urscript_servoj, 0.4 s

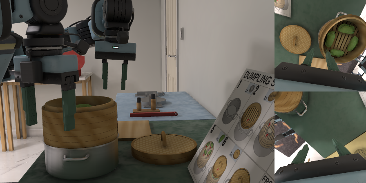R joints 142 49 -100 105 -74 93 -19, 497 -251 197, 0 1 -100, 96 -29 0, 81. L joints 134 18 -88 80 106 -100 -14, 537 70 219, -8 -2 -100, -97 -22 8, 39. Torso joints 365. Base. Camera 760 -767 335, -18 97 -15, 98 18 -2
servoj([2.4798, 0.8617, -1.7471, 1.8270, -1.2948, 1.6153, -0.3303]) # right
rq_move(67) # right
servoj([2.3321, 0.3210, -1.5280, 1.3946, 1.8489, -1.7430, -0.2470]) # left
rq_move(164) # left
set_torso([0.365])
set_base([0.000, 0.000, 0.0000])

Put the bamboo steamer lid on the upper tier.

servoj([2.4773, 0.8619, -1.7484, 1.8273, -1.2958, 1.6134, -0.3305]) # right
servoj([2.2510, 0.2908, -1.5869, 1.1191, 1.7256, -1.6845, -0.5352]) # left
rq_move(157) # left
set_torso([0.366])
